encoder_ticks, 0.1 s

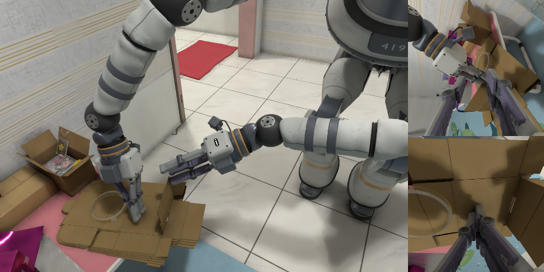R joints 138 19 -22 63 -114 48 85, 549 -386 294, 20 31 -93, -40 89 21, 0. L joints 86 -20 87 59 -25 34 8, 461 -332 374, 59 -73 -34, -47 4 -88, 36. Torso joints 101. Camera 767 -23 817, -63 -45 -63, -53 84 -7
3615,2269,1793,2765,747,2590,3010,0,3023,1819,3036,2717,1760,2433,2137,36,101

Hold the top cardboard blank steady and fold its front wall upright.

3608,2270,1797,2761,749,2586,3006,0,3025,1814,3037,2708,1760,2429,2138,36,101
